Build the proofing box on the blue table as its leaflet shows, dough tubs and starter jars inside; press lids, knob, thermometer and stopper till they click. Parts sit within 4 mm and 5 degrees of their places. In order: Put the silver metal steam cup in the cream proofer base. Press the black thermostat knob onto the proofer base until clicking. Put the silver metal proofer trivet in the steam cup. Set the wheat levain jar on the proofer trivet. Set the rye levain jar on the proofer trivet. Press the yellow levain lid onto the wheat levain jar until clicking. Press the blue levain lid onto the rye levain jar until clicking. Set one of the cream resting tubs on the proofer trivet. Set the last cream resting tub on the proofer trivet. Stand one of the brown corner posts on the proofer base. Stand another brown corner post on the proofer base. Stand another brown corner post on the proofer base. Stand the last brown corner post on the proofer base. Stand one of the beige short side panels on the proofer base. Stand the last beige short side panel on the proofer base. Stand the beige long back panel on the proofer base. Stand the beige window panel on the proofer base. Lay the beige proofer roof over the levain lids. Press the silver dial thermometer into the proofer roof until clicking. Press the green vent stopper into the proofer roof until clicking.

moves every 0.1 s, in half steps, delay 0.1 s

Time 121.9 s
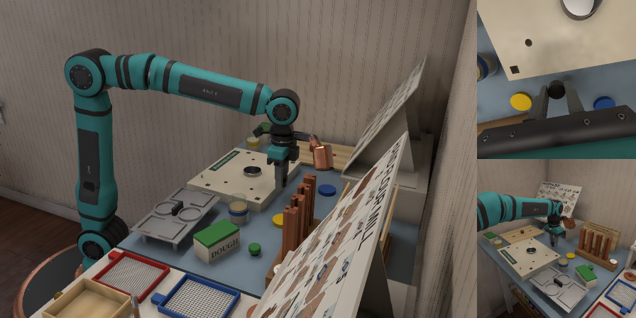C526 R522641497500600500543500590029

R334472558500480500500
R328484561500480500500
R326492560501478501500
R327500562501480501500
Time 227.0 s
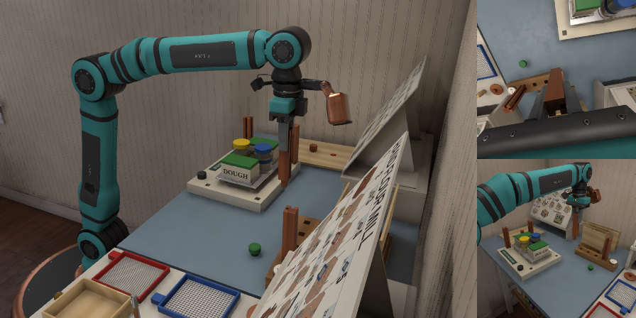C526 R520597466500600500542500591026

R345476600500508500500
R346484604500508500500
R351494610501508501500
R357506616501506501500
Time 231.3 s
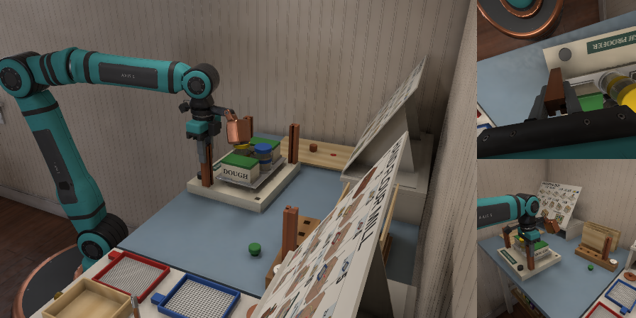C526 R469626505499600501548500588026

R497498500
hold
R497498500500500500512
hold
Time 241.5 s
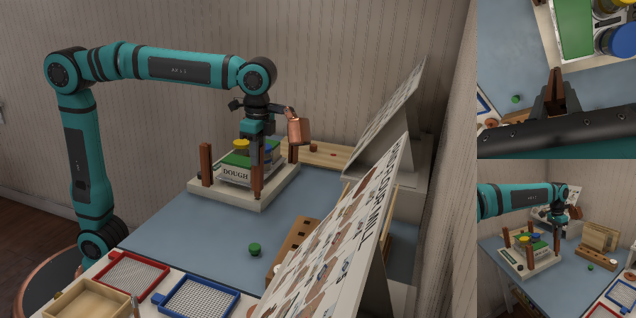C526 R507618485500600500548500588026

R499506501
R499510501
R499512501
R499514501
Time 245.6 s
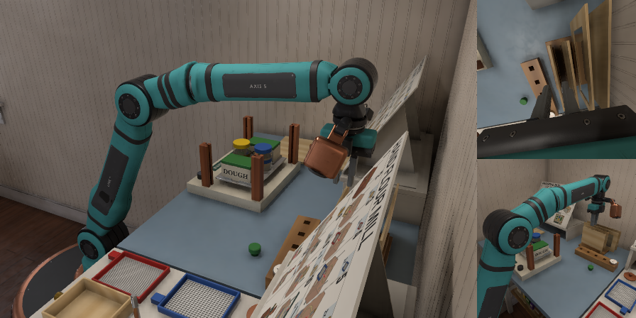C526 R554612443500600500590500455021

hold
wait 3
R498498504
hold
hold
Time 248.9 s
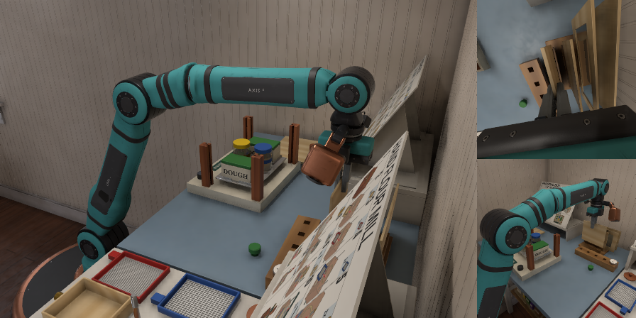C526 R553616443500600500589500455004

R497478503
R494456505
R484422515
R469398525
R443382544500496500500
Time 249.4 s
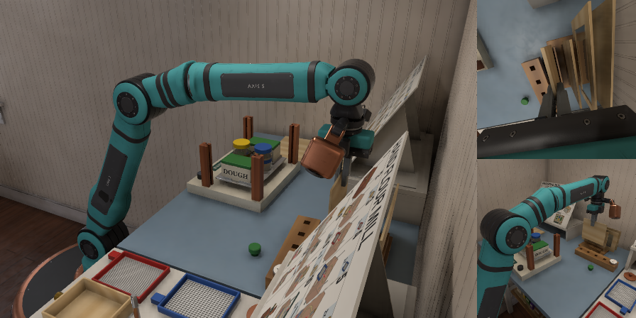C526 R552611444500600500589500455004

R419380560500490500500
R398390575500478500500
R388404588500466500500
R386422598500454500500
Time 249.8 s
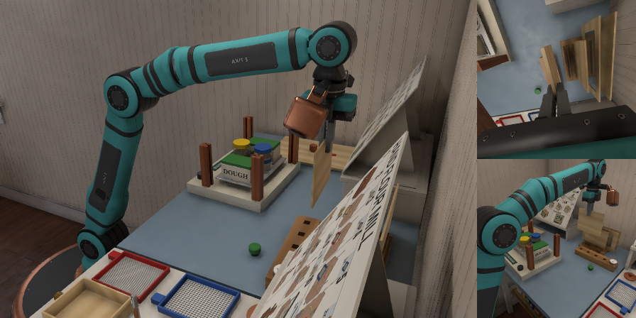C526 R541592452500600500591500459004

R386434606500444500500
R391444615500438500500
R397452622500436500500
R411460631500432500500
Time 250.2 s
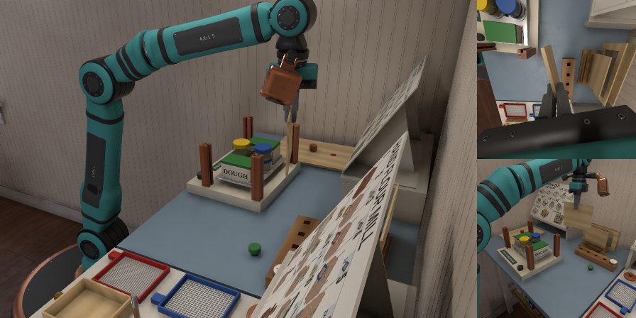C526 R523581468500600500599500487004

R425466638501430501500
R443472646501430501500
R458478651501430501500
R479482656500430500500
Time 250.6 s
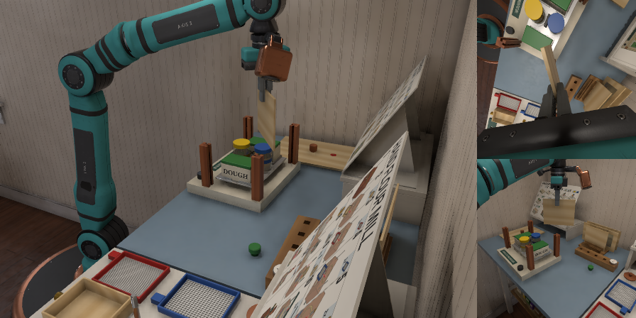C526 R510575490500600499597500526004

R495486658501430499500
R510488661501432499500
R520490662503434500500
R531492663501438501500
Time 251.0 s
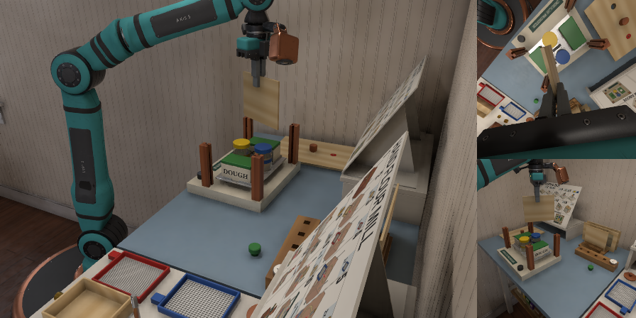C526 R508573515500600499579500562004

R537496661501444501500
R540498649503456500500
R536504629501470499500
R526532592501484499500
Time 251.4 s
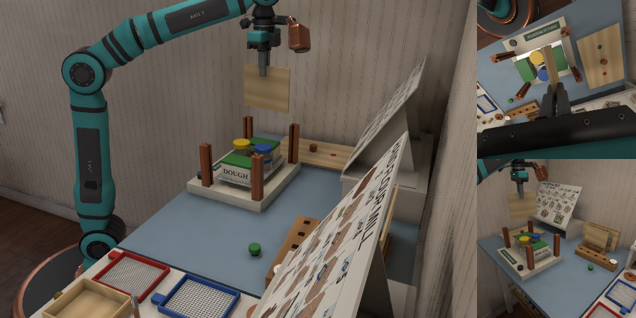C526 R514572541500600499555501584004

R516560556
R507572526
R504566507
R501542501
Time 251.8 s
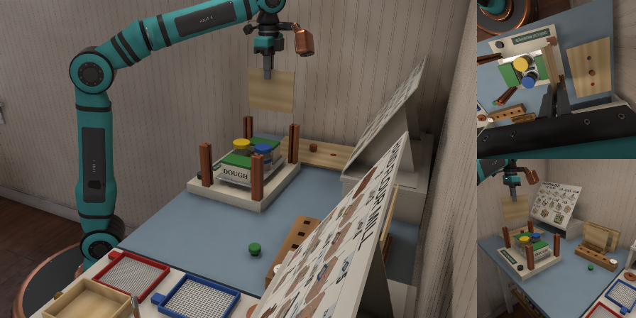C526 R517580553500600499548501587004

hold
hold
hold
hold
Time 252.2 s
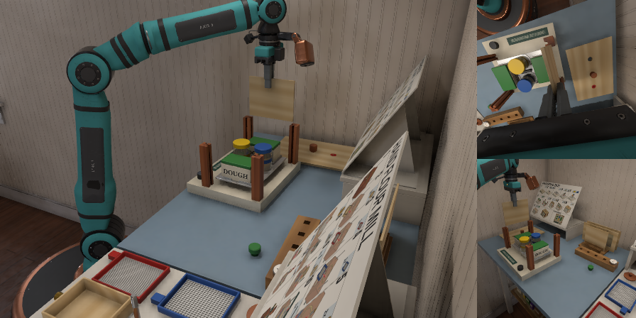C526 R518586553500600499549500587004

hold
hold
R496498496
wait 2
R497498497
hold
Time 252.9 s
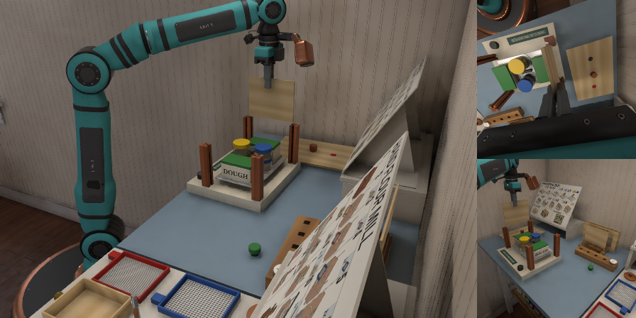C526 R518586553500600499549500587004

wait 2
R497500500
R499504501
R499508501
R497512500
R497512500
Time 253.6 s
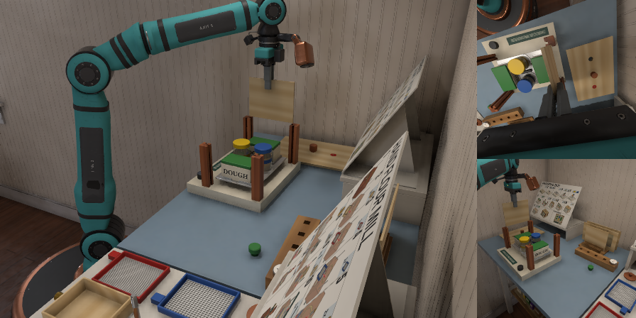C526 R518587553500600499549500587004

R497512500
hold
hold
hold
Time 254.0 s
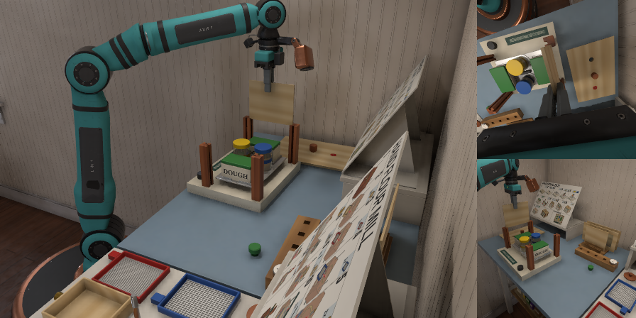C526 R518589553500600499549500587004

R497498497
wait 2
R497510500
R497526500
R497550500
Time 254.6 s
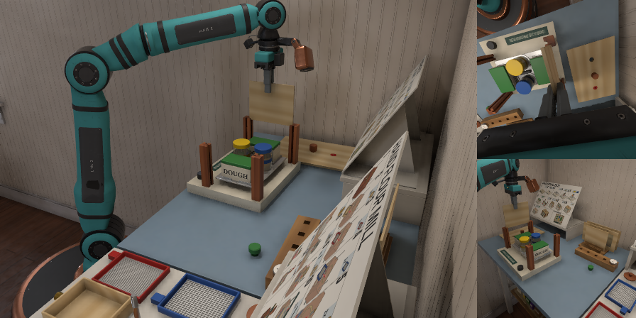C526 R518590553500600500549500587004

R499568499
R499582499
R499588499
R499588499
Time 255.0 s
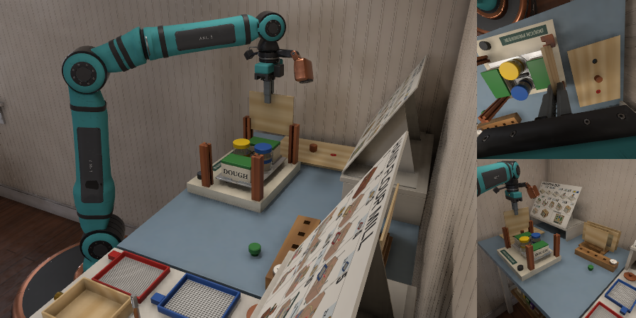C526 R518600553500600499549500587004

R497586500
R496576498
R496564498
R499546499
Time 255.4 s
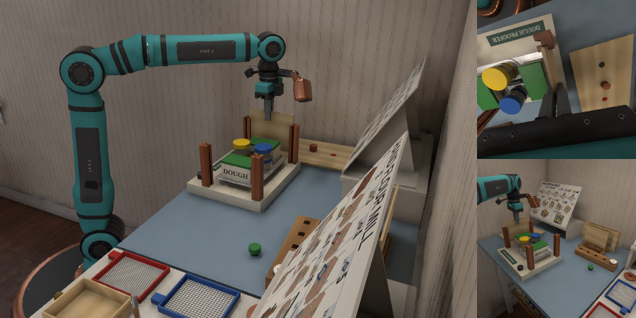C526 R518615553500600499549501587004

R499532499
R499518499
hold
hold
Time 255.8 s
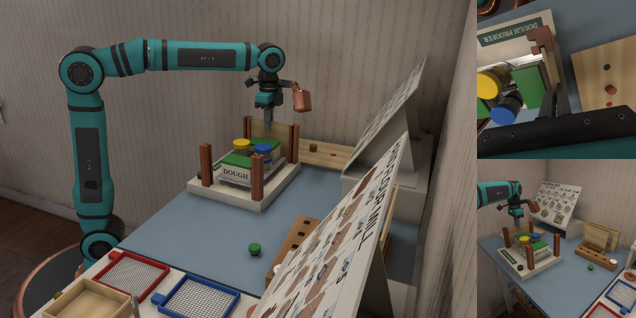C526 R518621553500600499549500587004

hold
R497498500500500500512
hold
hold
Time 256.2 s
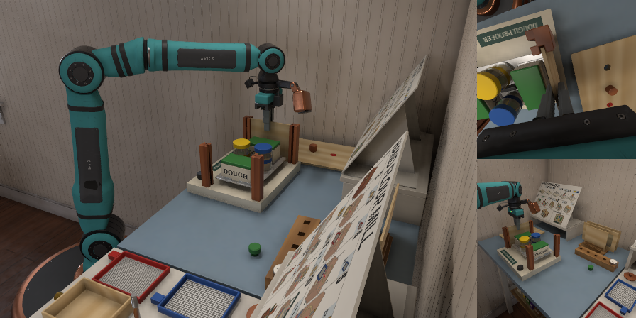C526 R518622553500600500549500587016

hold
R499488499
R499470499
R500448494
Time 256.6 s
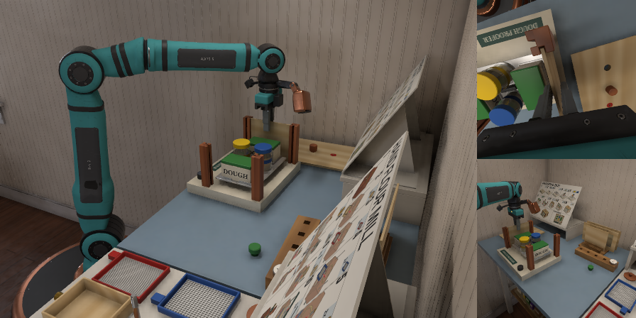C526 R518621553500600500549500587016

R504426486500504500500
R512424460500512500500
R528440424500524500500
R543464386500536500500
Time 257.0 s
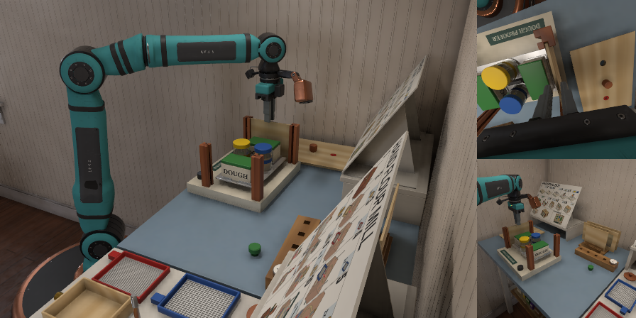C526 R519610550500600500552500586016

R552482361500546500500
R556492347500554500500
R556496341500560500500
R558498340499564499503
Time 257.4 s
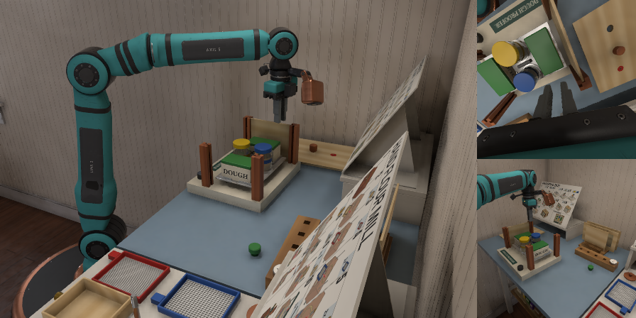C526 R527607531500600500569500572016

R556500341499566499500
R558498343497568500500
R555498343499568501500
R558500343499568501500
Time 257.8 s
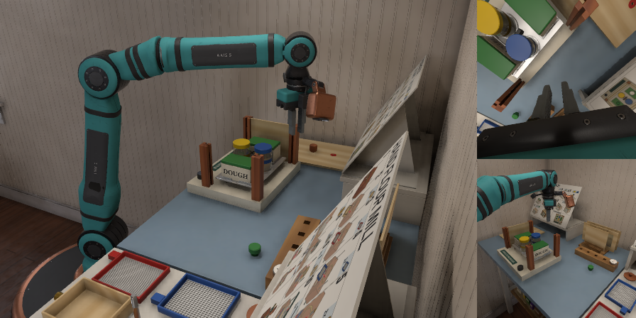C526 R536607506500600501590500543019

R556500344499568499500
R556498344499568499500
R556498341497568500500
R558500340499564501500
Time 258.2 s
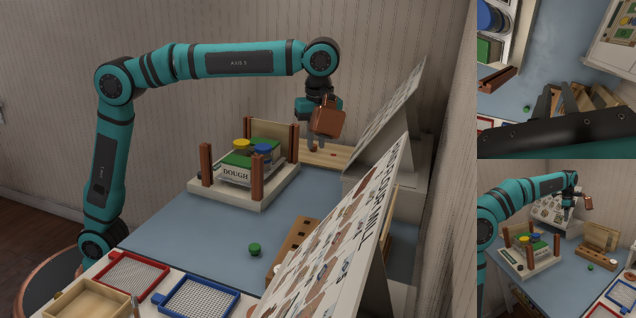C526 R547607477500600501600500501019

R561502340499560501500
R557504346500554500500
R556506356499548499500
R543514383499536499500
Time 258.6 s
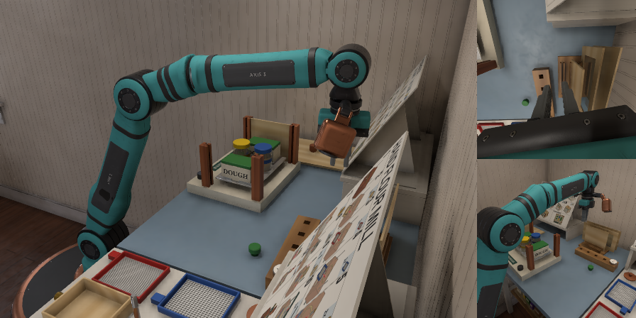C526 R557608451500600501595500468019

R528526424497522500500
R515528463499512501500
hold
hold
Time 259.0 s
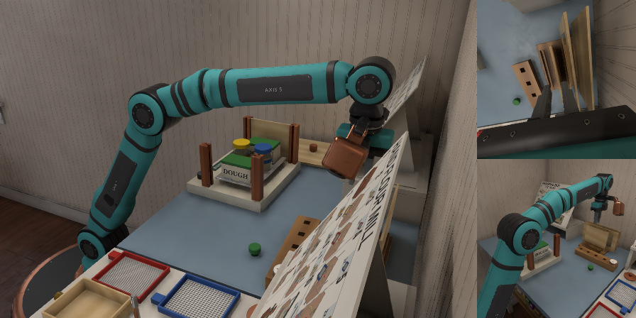C526 R562611439500600500590500456019

hold
hold
R499498501
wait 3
R498496504
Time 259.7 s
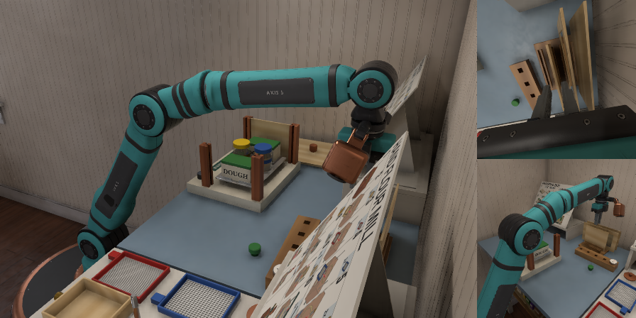C526 R562612438500600500589500455019

hold
hold
R498498504
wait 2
R497516503
R497538503
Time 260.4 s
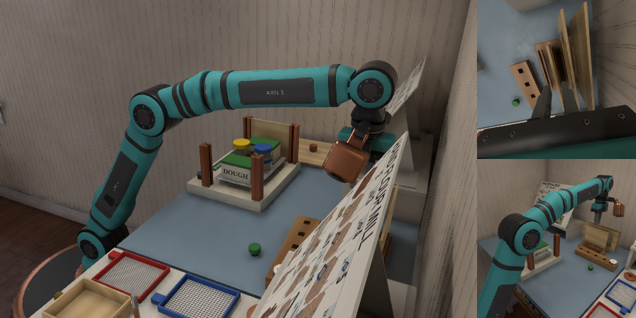C526 R562612439500600500589500455019

R496560504
R494570505
R491562505
R493546504
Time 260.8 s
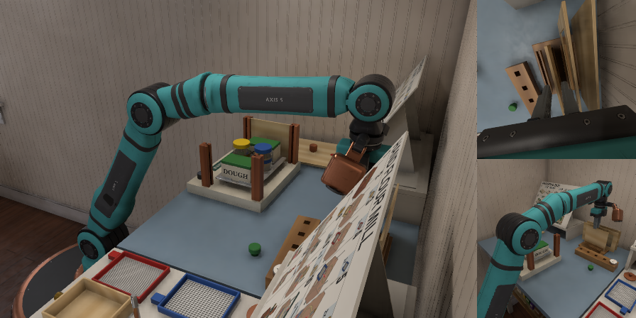C526 R562621439499600500589501455019

R494526503
hold
R497502503
R497498503499500499481
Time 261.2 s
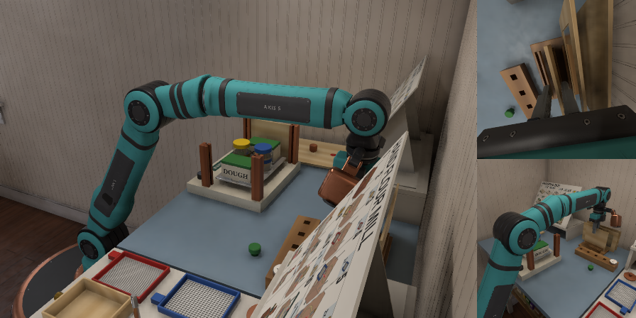C526 R561627439500600500589500455019

hold
hold
hold
R500494503
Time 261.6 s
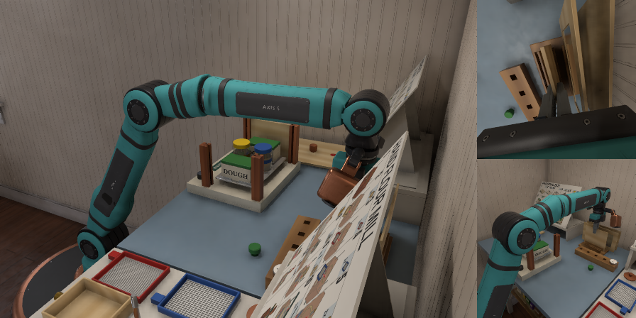C526 R561627439500600500589500455004

R500486503
R499474501
R497456503
R497442503
R497442503
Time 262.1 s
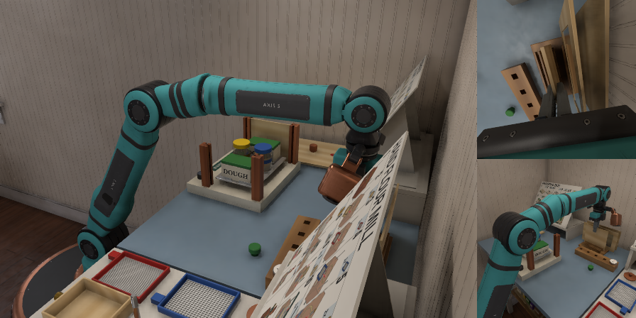C526 R561624439500600500589500455004

R499452501
R499470501
hold
hold
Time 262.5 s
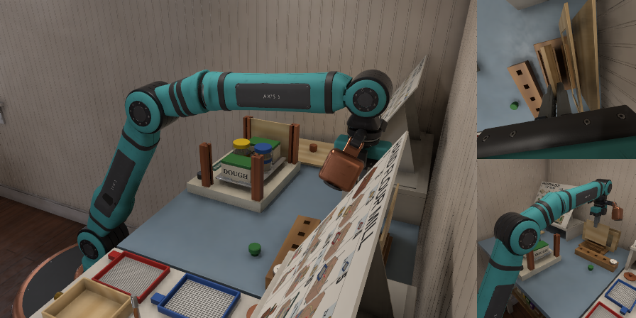C526 R561617439500600500589500455004

hold
hold
R497478503
R494456505
R484422509
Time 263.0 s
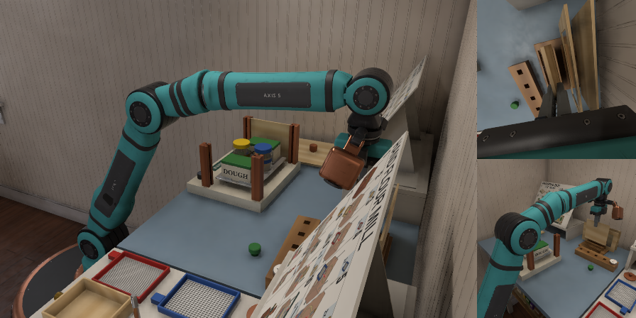C526 R561616439500600500589500455004

R469394517
R445376531500498500500
R421372544500492500500
R405388556500470500500
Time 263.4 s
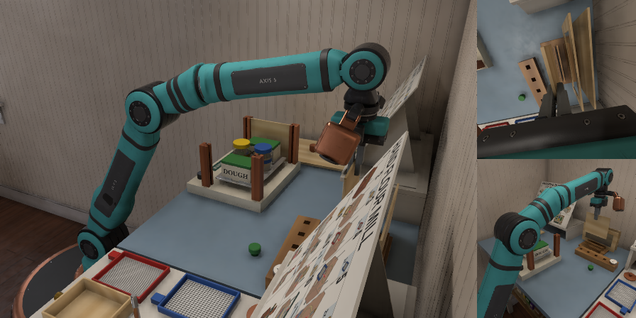C526 R557601441500600499589500455004

R399408561500446500500
R403430563501424501500
R409446563501414501500
R416458562500408500500
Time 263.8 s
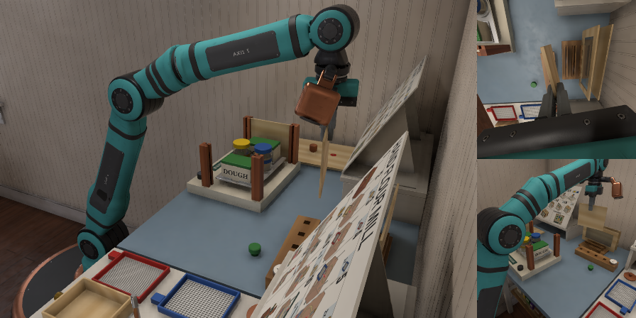C526 R542585450500600500598500478004

R420464564500406500500
R423470567500404500500
R424474568500404500500
R421476571500406500500
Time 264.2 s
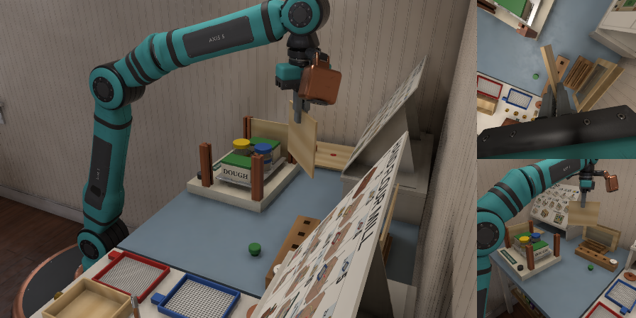C526 R529580460500600500595500531004

R418478577499408499500
R411480583499414499500
R402482591500426500500
R387484599500450500500
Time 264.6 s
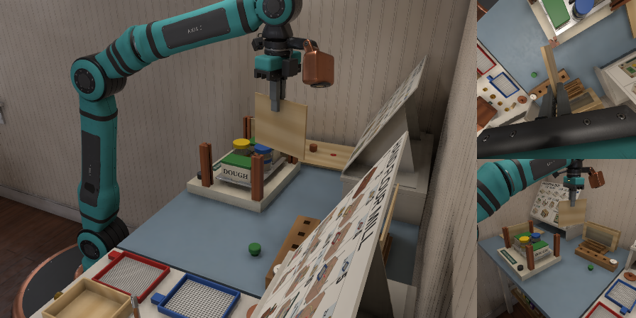C526 R516576472500600499567500575004

R377486603
R376488598501490499500
R387496586
R416522562
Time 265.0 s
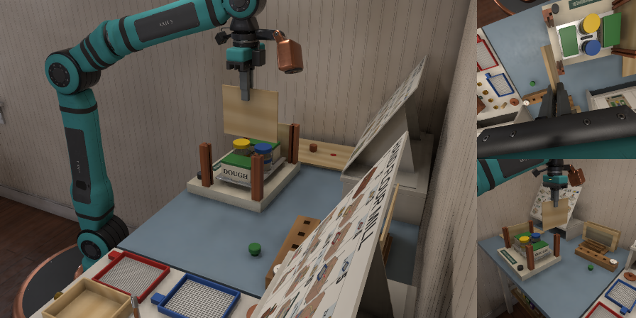C526 R497574488500600499549501587004

R447548537
R474562518
R488560508
R493538504
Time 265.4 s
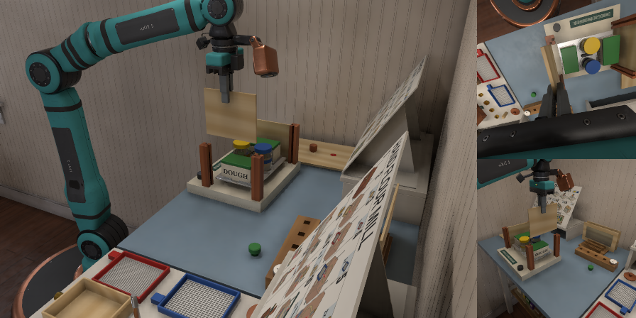C526 R487580496500600500548500588004

R496518501
hold
hold
hold
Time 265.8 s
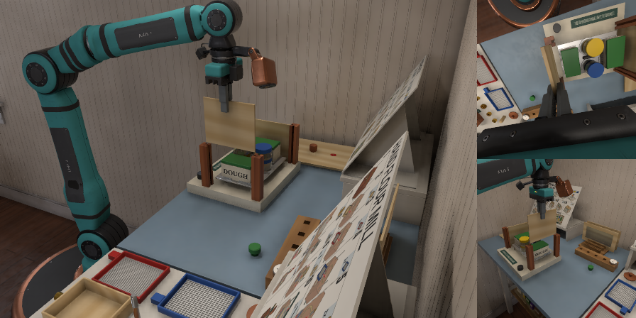C526 R486586496500600500548500587004

hold
R499500501
R497504500
R497508500
R497510500
R499512501
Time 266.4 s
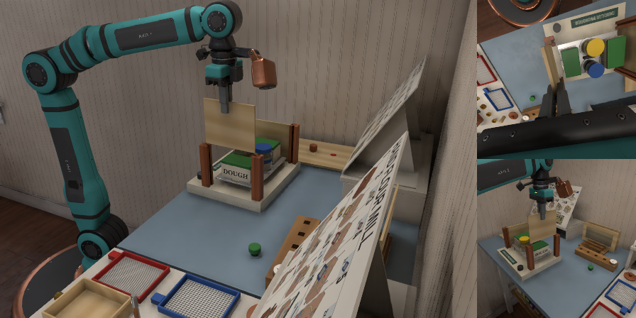C526 R486586496500600500548500587004

R499514501
R499510501
hold
R497500500
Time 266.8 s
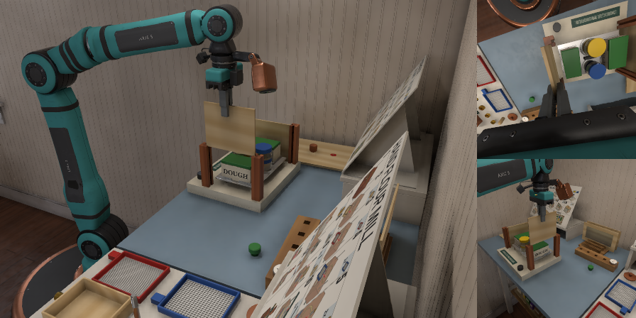C526 R486589496500600500548500587004

hold
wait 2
R499510501
R499526501
R499550501
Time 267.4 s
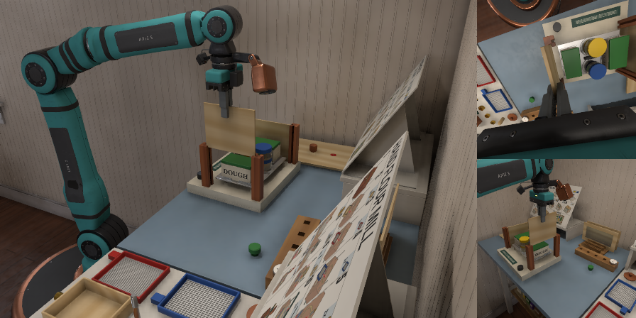C526 R486590496500600500548500587004

R497570500
R497582500
R497588500
R499588501
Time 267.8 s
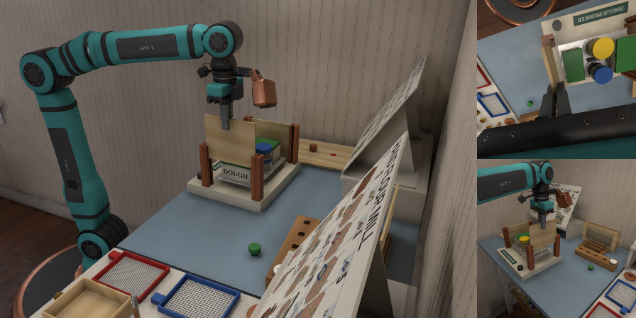C526 R486600496500600500548500587004

R499586501
R499578501
R497566500
R497548500
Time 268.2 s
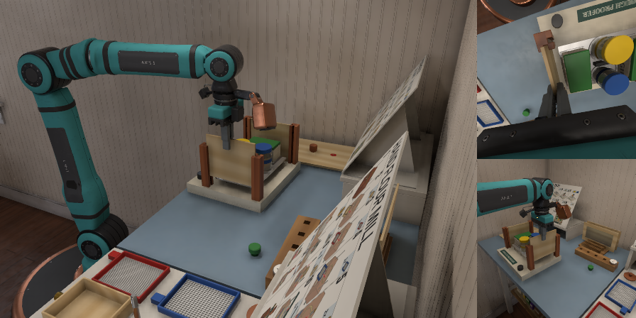C526 R486614496500600500548500587004

R497532500
R497518500
hold
R499500501
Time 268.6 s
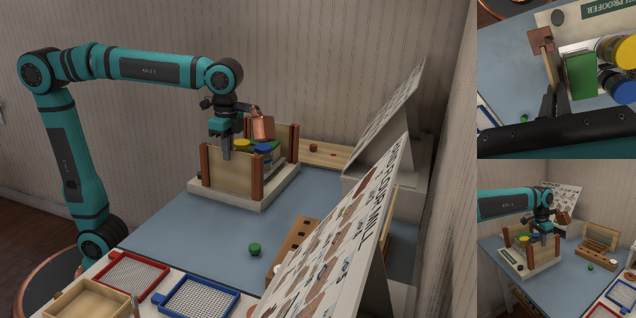C526 R486621496500600500548500587004

hold
hold
R499498501500500500512
hold
hold
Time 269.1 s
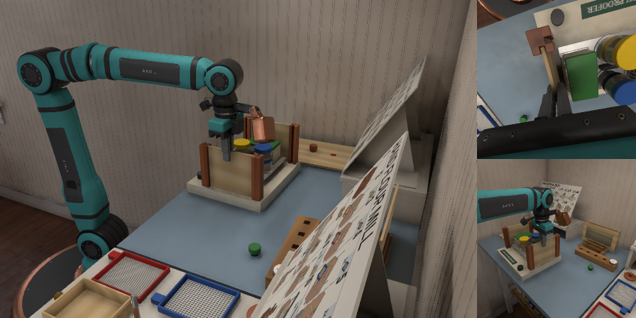C526 R486622496500600500548500587015

hold
R497488500
R497470500
R503446497500498500500
